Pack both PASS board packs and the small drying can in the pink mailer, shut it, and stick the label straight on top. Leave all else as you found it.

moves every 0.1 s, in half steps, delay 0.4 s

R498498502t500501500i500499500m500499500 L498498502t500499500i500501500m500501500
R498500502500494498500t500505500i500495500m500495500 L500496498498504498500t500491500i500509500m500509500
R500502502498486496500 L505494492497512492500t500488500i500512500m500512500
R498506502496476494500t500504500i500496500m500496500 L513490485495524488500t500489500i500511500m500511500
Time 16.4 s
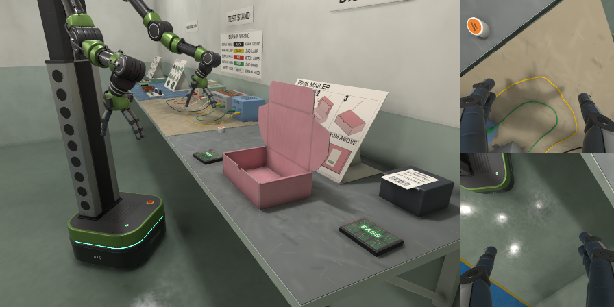C520 R404574499500600500597500476126t500425646i512574647m488574647e362495554 L462574627500600500403500524126t500575645i512426647m488426647e410483664

R498508504495466492500t500501500i500501500m500501500 L518486479493534484500t500489500i500511500m500511500
R498508506495458492500t500510503i500493502m500493502 L524478472493540486500t500489500i500511500m500511500
R499504508496454494500t500502500i500498500m500498500 L524474470495544486500t500489500i500511500m500511500
R499502510496454496500t500511502i500491502m500491502 L524468470497546490500t500489500i500511500m500511500
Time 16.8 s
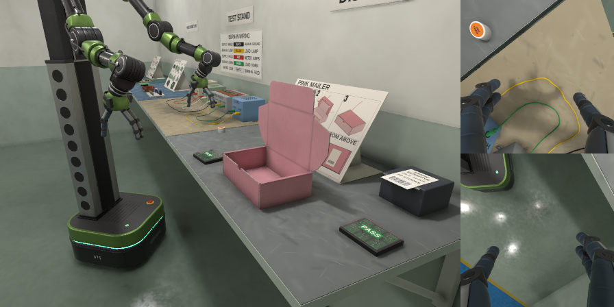C520 R405574499501600500598499480122t500430646i512569647m488569647e362495555 L463573626502600499404502528112t500565646i512436647m488436647e410483663

R497500512496454496500t500522502i500483502m500483502 L522468472497548492500t500489500i500511500m500511500
R497498512496454496500t500503500i500498500m500498500 L520464472499548492500t500489500i500511500m500511500
R495496514496454498500t500490497i500507498m500507498 L520460474499548492500t500489500i500511500m500511500
R497494516496454498500i500511497m500511497 L518458475502548494500t500499500i500501500m500501500
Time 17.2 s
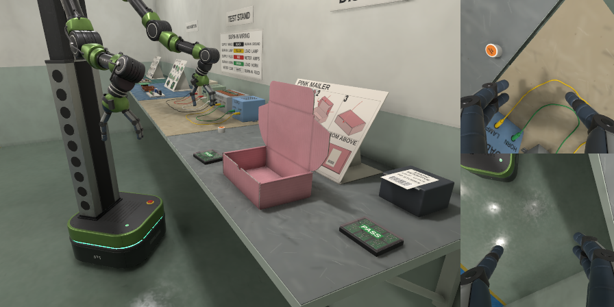C520 R405575500505600498600495504112t500435647i512565648m488565648e359498559 L467570621509599495413511549086t500552646i512449647m488449647e409483661

R495492516496454498500 L518456475502548496500t500490498i500508499m500508499
R495492516496454498500 L518456475502546496500t500496500i500504500m500504500
R497492516496452498500 L518454475502546496500t500495500i500505500m500505500
R497494516496452498500 L516454475504548496500t500491499i500507499m500507499
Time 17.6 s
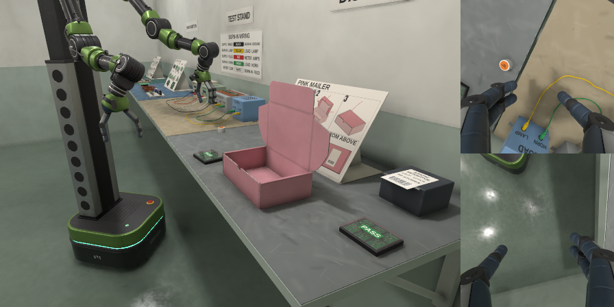C520 R404575501507600498595494530106t500439647i512562648m488562648e355501565 L471564616511599491431514571061t500539646i512461647m488461647e409480658

R497492516496454498500 L514450477504548496500t500481495i500515497m500515497
R497492516496454498500 L512448477504548496500t500501500i500500501m500500501
R495492518496454498500 L510446477504546496500i500496501m500496501
R495492518494454500500 L508444477504548496500
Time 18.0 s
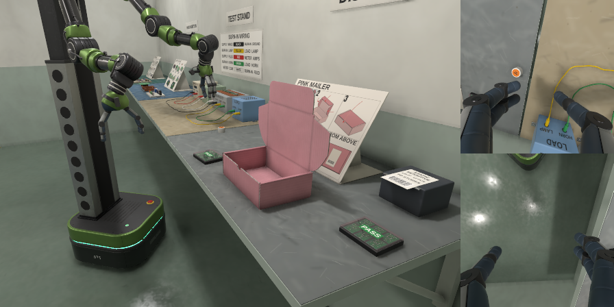C520 R404574504509600498584494555115t500433645i512566647m488566647e350504570 L474557612511599489453515587051t500534646i512466647m488466647e410478654

R495492518494454500500 L508442477506548496500
R497492518494454500500 L506440479506548496500
R497492518496454498500 L504436480506546496500i500499500m500499500
R497492518494454498500 L502432480506546498500
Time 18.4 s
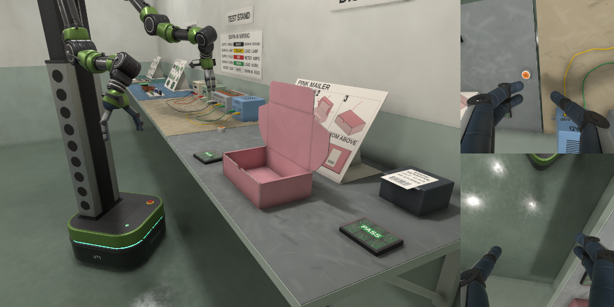C520 R404574506510600499566494575115t500433645i512566646m488566646e345506575 L477549607509599489479513597045t500531645i512469647m488469647e409476651

R497490518494454498500 L500428480508546497500
R497490518494458500500 L499424482508548497500
R497492516496464500500 L495422482508548497500
R499494512496476500500 L491418483510548499500
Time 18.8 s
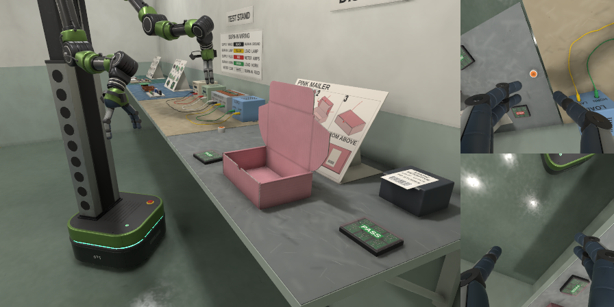C520 R403573509510600499544497590115t500433645i512566646m488566646e339508580 L478539603508599489506510599049t500534645i512467647m488467647e408476649

L487412485510546499500
L485416485510540501500
L485426489510532501500
L490448495508520501500
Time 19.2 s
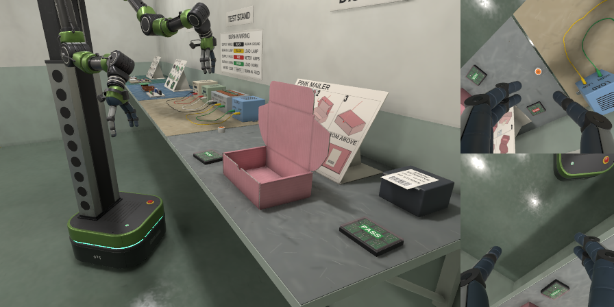C520 R403571511510599498521500598115t500433645i512566646m488566646e335508584 L478527600507599491533506594049t500534645i512467647m488467647e406476648

hold
L496488502
hold
hold
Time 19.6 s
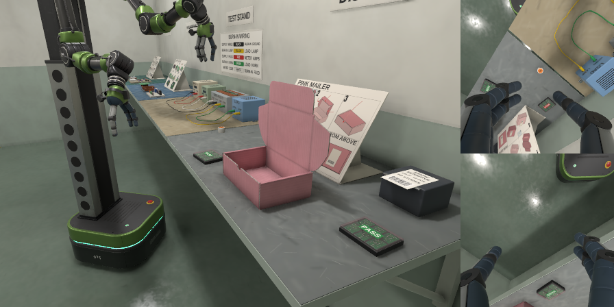C520 R403571512510599498518501598115t500433645i512566646m488566646e333509585 L476513597505600496553501585049t500534645i512467647m488467647e405476645

hold
hold
hold
L496498504
R496496504
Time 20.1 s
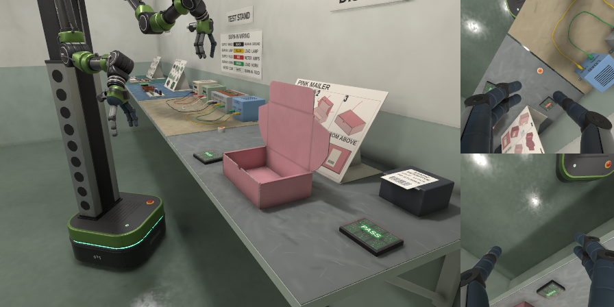C520 R403571512510599498518500598115t500433645i512566646m488566646e333509585 L476511597504600497556500583049t500534645i512467647m488467647e405475644

hold
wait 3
B500499500
B501496502
B503492503
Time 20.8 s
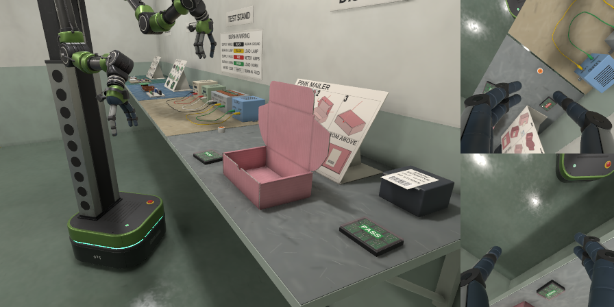C520 R403571512510599498518501598115t500433645i512566646m488566646e333509585 L476511597504600497556500583049t500534645i512467647m488467647e405475644

B504488505
B505484506
B507480508
B509477510
B510473511
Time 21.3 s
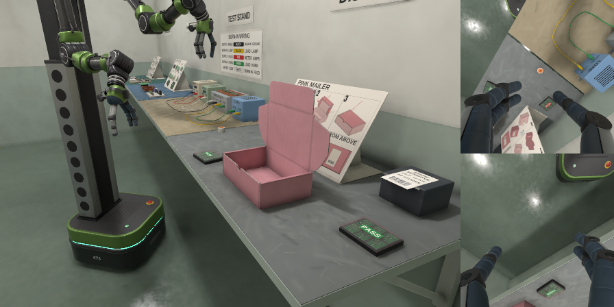C520 R404571511510599497518501598115t500433645i512566646m488566646e333509583 L476511596504600497555500583049t500534645i512467647m488467647e405475643

L498498502 B510469513
B512465514
B513462516
B515459516
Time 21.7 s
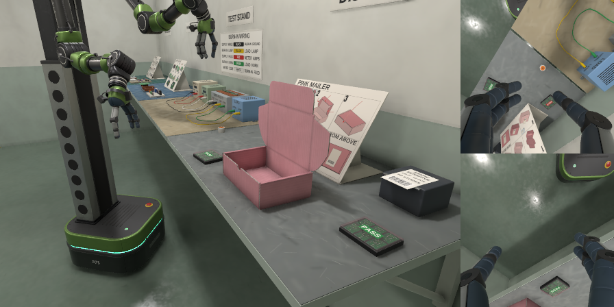C520 R408571503510599498515501599115t500433645i512566646m488566646e336509575 L478511590504600498553500585049t500534645i512467647m488467647e406475637

R500500500 B515456518
B517453519
B518450521
B519448522
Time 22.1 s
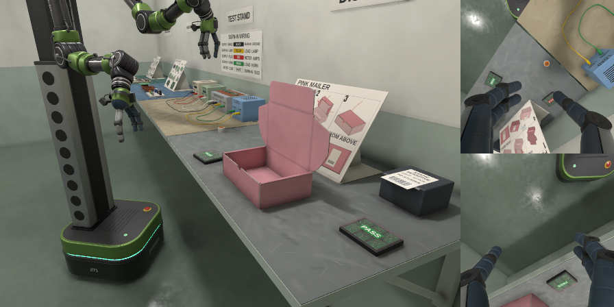C520 R416571492510599498511501599115t500433645i512566646m488566646e340509561 L482511582505600498549500587049t500534645i512467647m488467647e407475625

B519445523
B520443523
B521441524
B522439525
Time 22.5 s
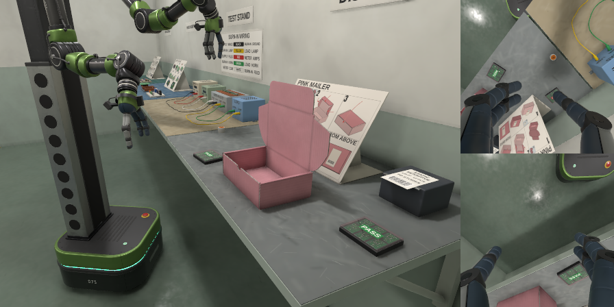C520 R427571476510599499505501600115t500433645i512566646m488566646e347509542 L488511570505600498544500590049t500534645i512467647m488467647e411475610

B523437526
B523436526
B524435527
B524434527
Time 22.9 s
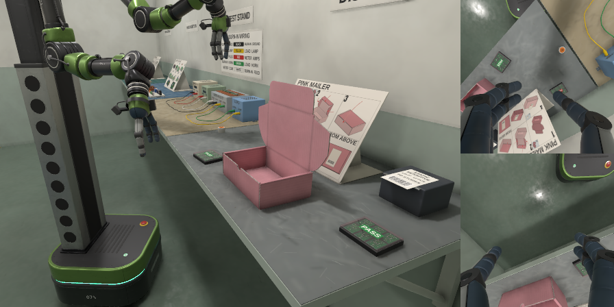C520 R441571458510599500498501600115t500433645i512566646m488566646e357509519 L495511556505600498538500593049t500534645i512467647m488467647e416475591

B524434527
B524433527
B525433528
B525433528
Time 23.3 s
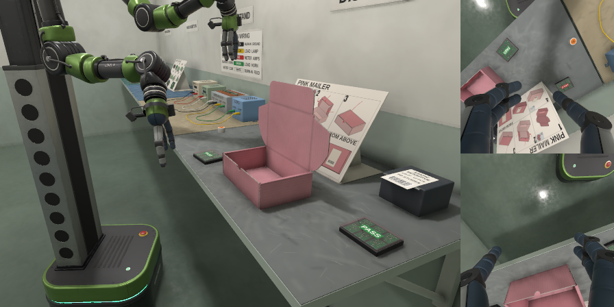C520 R459571440510599500490500600115t500433645i512566646m488566646e370509494 L505511541505600499531500595049t500534645i512467647m488467647e423475570

B524433528
B524433527
B524434527
B524435527
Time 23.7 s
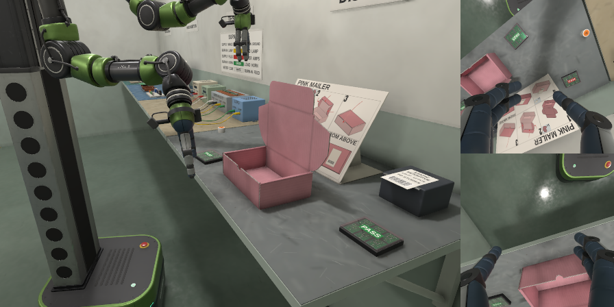C520 R479571422510599501483500598115t500433645i512566646m488566646e386509469 L517511527505600499523500597049t500534645i512467647m488467647e433475549

B523436527
B522438526
B522439525
B521441524
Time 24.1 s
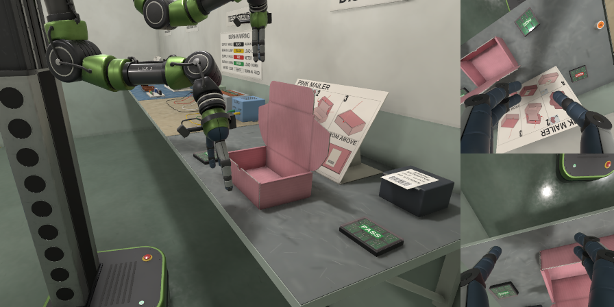C520 R500571405510599502475500597115t500433645i512566646m488566646e403509445 L530511513505600500515500599049t500534645i512467647m488467647e444475529

B520443523
B519446522
B519448521
B518450520
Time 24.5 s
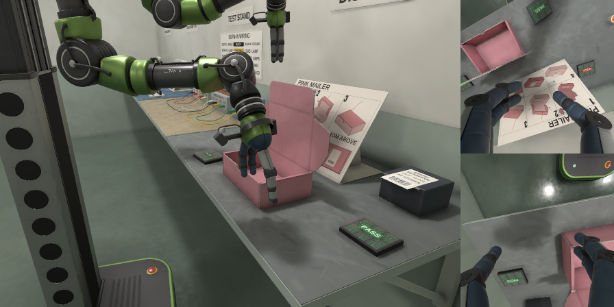C520 R521571392510599503468500595115t500433645i512566646m488566646e422509424 L542511502505600500508500600049t500534645i512467647m488467647e455475511

B517453520
B515456518
B514460517
B513463515
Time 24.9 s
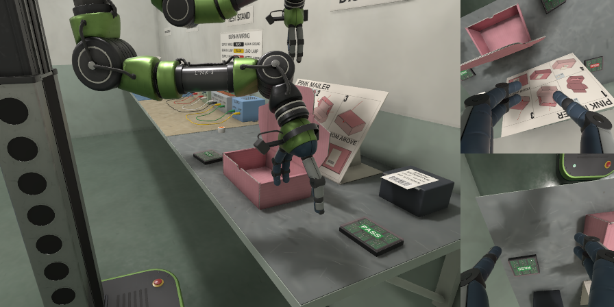C520 R539571382510599504462500592115t500433645i512566646m488566646e439509407 L554511492505600500501500600049t500534645i512467647m488467647e467475495

B512466514
B511469512
B509473511
B508477510
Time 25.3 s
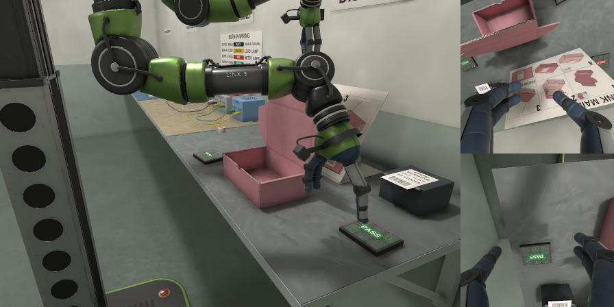C520 R555571374509599504457500590115t500433645i512566646m488566646e454509394 L564511486505600501496500600049t500534645i512467647m488467647e477475484

B507481508
B506484506
B504488505
B502493503
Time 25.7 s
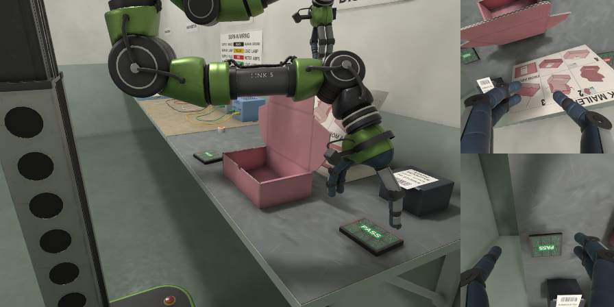C520 R566571370509599504454500589115t500433645i512566646m488566646e464509385 L570511481505600501493500600049t500534645i512467647m488467647e484475476

B501497501
hold
hold
hold
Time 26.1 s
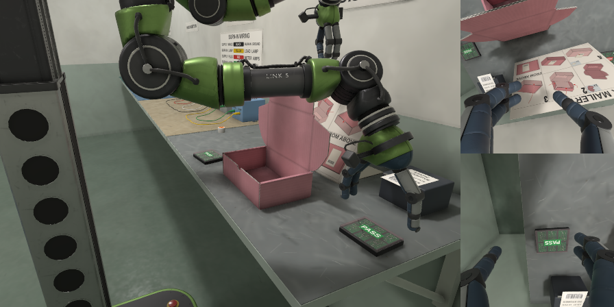C520 R571571368509599505452500588115t500433645i512566646m488566646e470509381 L574511479505600501491500600049t500534645i512467647m488467647e488475472

hold
hold
R503510510 L489508515
R508524523 L477520536500502500500
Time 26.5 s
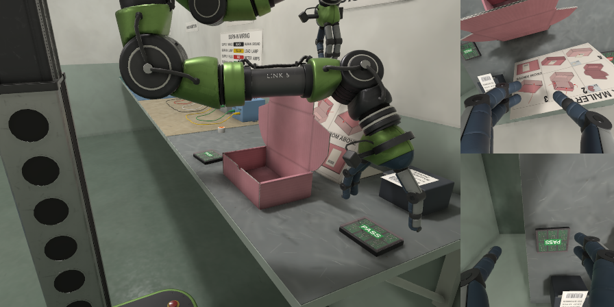C520 R571571368509599504452501588115t500433645i512566646m488566646e471509380 L574511479505600501491500600049t500534645i512467647m488467647e489475471

R515546543500502500500 L459538563
R522562558 L446550584
R527574566502504500500 L437558597500502500500
R527576566 L434562603
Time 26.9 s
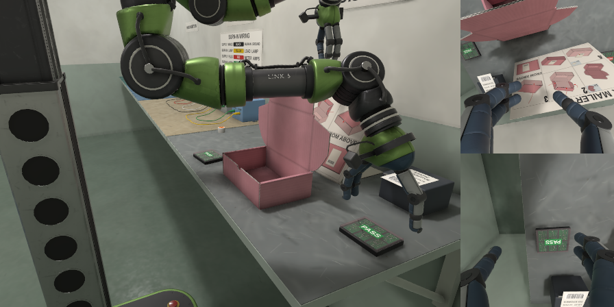C520 R572572368509599505452500588115t500433645i512566646m488566646e471509380 L574512480505600501491500600049t500534645i512467647m488467647e489475471

R520564553502504500500 L430562604
R513548535 L428562606502500502500
R505528518 L426562606
R501512508 L424562606
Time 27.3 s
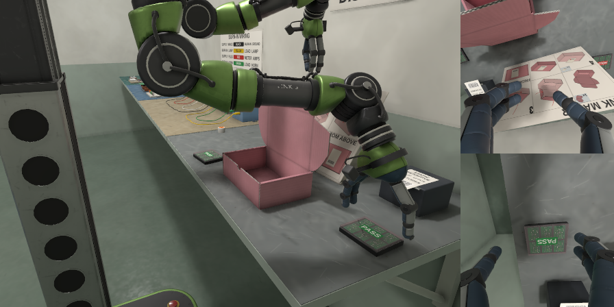C520 R576583377509599505454500589115t500433645i512566646m488566646e477508381 L565520493505600500492500600049t500534645i512467647m488467647e481484477

L424562606500500502500
L424562606
L424562606
L424562604
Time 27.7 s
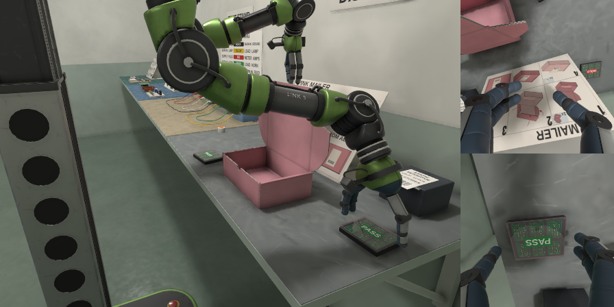C520 R578591383509599505455499589115t500433645i512566646m488566646e484507383 L554531511504600501492499600049t500534645i512467647m488467647e470493484

L424562604
L424562604502500502500
L422562604
L421560602
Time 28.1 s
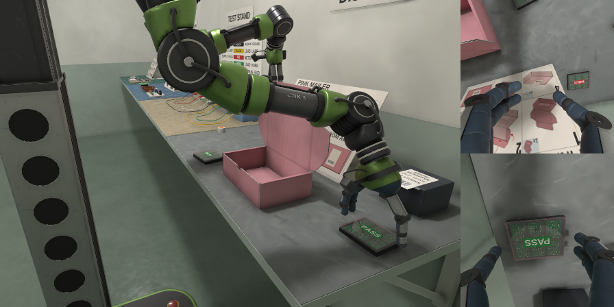C520 R578591383509599505455499589115t500433645i512566646m488566646e484507383 L541541528503600500492500600049t500534645i512467647m488467647e459499489

L421560602
L423560602
L421562602
L421562602
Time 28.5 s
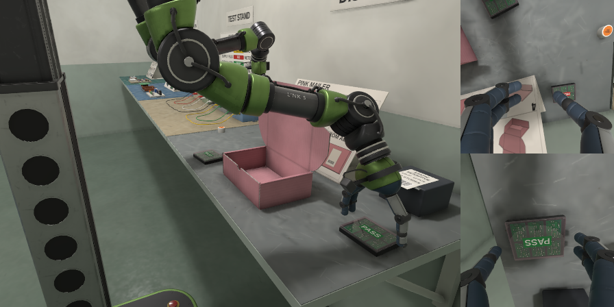C520 R578591383509599505455499589115t500433645i512566646m488566646e484507383 L528552546502600501493499600049t500534645i512467647m488467647e450502493

L421562600502500498500
L421564600
L421566598
L423570596502500498500
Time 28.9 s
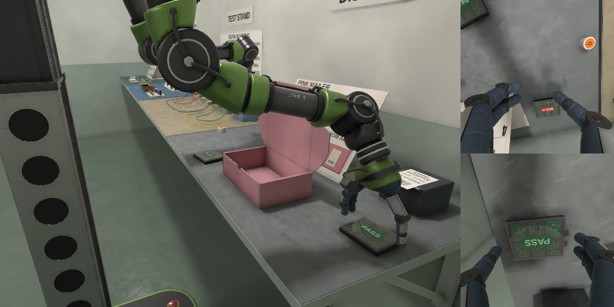C520 R578591383509599505455499589115t500433645i512566646m488566646e484507383 L515562563502600501493500600049t500534645i512467647m488467647e444504497

L427576590
L432578581500502496500
L447570562
L461554543
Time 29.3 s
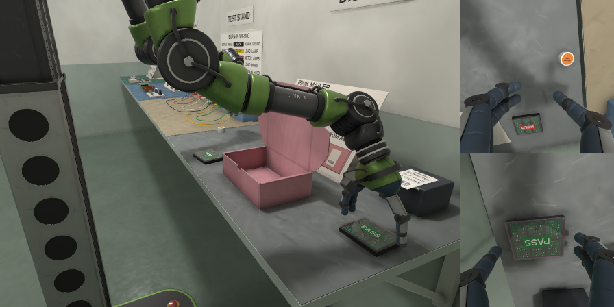C520 R578591383509599505455499589115t500433645i512566646m488566646e484507383 L502573579503600501493500600049t500534645i512467647m488467647e440503501

L480532522
L491514509
L496502502
hold
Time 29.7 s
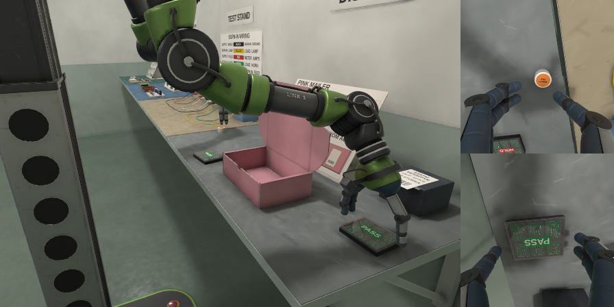C520 R578591383509599505455500589115t500433645i512566646m488566646e484507383 L492586592504600500493500600049t500534645i512467647m488467647e440501509

hold
L498498498500500498500
hold
hold
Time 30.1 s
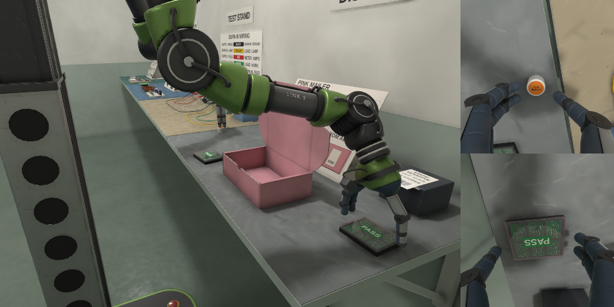C520 R578591383509599505455500589115t500433645i512566646m488566646e484507383 L490589594505600500494500600049t500534645i512467647m488467647e441500512

R500500498
hold
hold
hold
R498510498t500501500i500499500m500499500 L498506496i500501500m500501500
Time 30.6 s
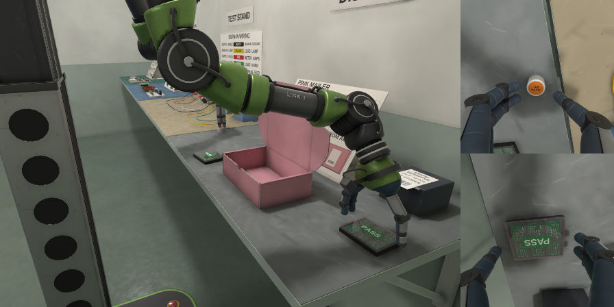C520 R578591383509599505455500589115t500433645i512566646m488566646e484507383 L490589594505600500494500600049t500534645i512467647m488467647e441500512

R496522496 L498516494t500496499i500503499m500503499
R496532496498500500500i500499500m500499500 L498524494t500499500i500501500m500501500
R498532498t500504500i500496500m500496500 L498528496t500495500i500503500m500503500
R498522500t500512500i500488500m500488500 L498528498t500501501i500500501m500500501
Rt500512500i500488500m500488500 L496526498
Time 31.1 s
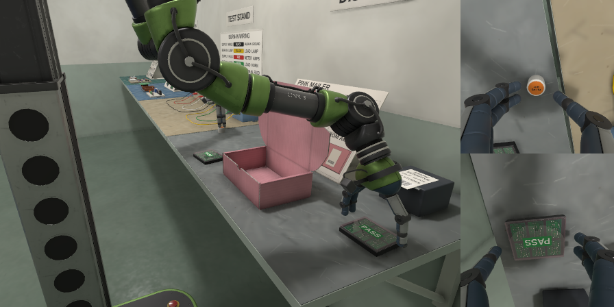C520 R578591383509599505455500589115t500434645i512566646m488566646e485507383 L490589594505600500494500600049t500534645i512467647m488467647e441500512

Rt500505500i500499500m500499500 L498516498t500502500i500499500m500499500
Rt500504501i500496501m500497501
Rt500512502i500490502m500490502
Rt500520501i500483502m500483502 Lt500496500i500505500m500505500
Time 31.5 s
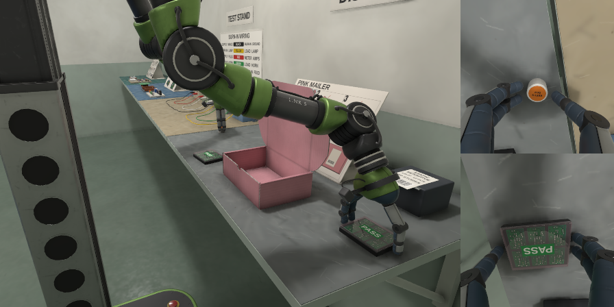C520 R578597383509600504455500589105t500439646i512560647m488560647e487506384 L490594593505600500494500600043t500530645i512470647m488470647e442499514

Rm500484501 L498498498t500488500i500512500m500512500
Rt500520499i500482500m500482500 Lt500488500i500512500m500512500
R500502498500500498500 Lt500497500i500501500m500501500
Lt500495498i500505498m500505498
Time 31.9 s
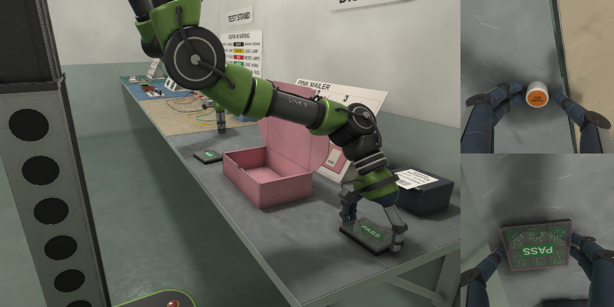C520 R578597383509600504455500589096t500444646i512558647m488557647e487506384 L490596594505600500494500600046t500532645i512469647m488469647e443498515

Ri500482501 Lt500488496i500510497m500510497
Lt500481493i500516495m500516495
hold
Lt500482493i500515495
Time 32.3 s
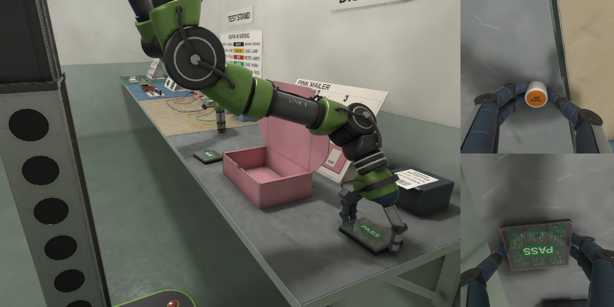C520 R578597383509600505455500589094t500445646i512557647m488557647e487506384 L490596594505600500494500600028t500523646i512478647m488478647e443498515

hold
hold
hold
R500498498
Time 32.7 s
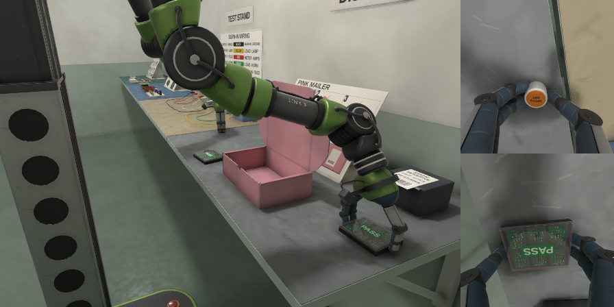C520 R578597383509599505455500589094t500445645i512557646m488557647e487506384 L490596593505600500494500600024t500521645i512479646m488480646e443498515

R500486498
R500470498 L498496498
R498452498 L498484498
R498442498 L498470498
R498444498 L498452498
R498452500 L498442498
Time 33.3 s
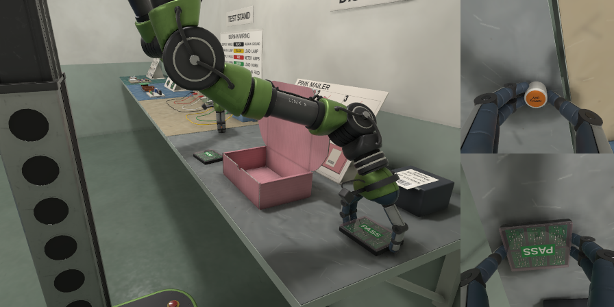C520 R578596383509599505455500589094t500445645i512557646m488556647e487506384 L490596593505600500494500600024t500521644i512479646m488480646e443498515

R500468500 L498442498500500502500
L500452498
L500470498
hold
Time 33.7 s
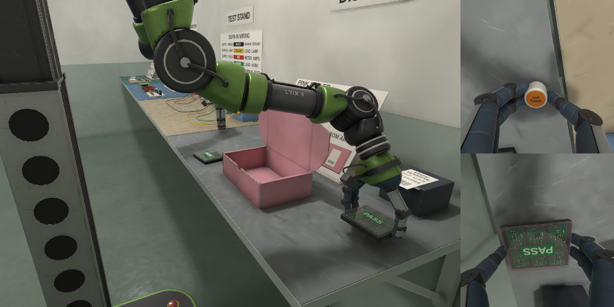C520 R578587383510599504455500589094t500445645i512556647m488556647e483507383 L490591594505600500494500600024t500521644i512479646m488480646e441500513

hold
L498496500
R498498498
hold
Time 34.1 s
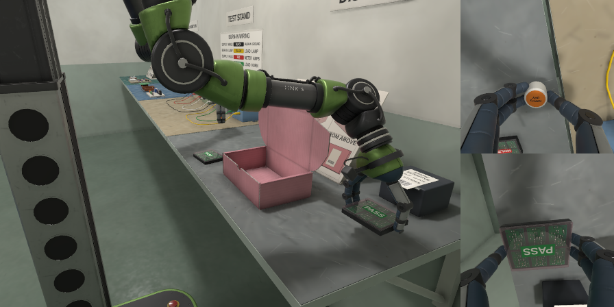C520 R578584383510599504455500589094t500445645i512556647m488556647e482507383 L490584593505600500493500600024t500521644i512479646m488480646e439501510

hold
hold
L500498498
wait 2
R486488505 L502486480502504500500
R471474512498498498500 L507474459502506500500
R446462526 L514462425504512500500
R423454538498496498500 L518460396504516502500
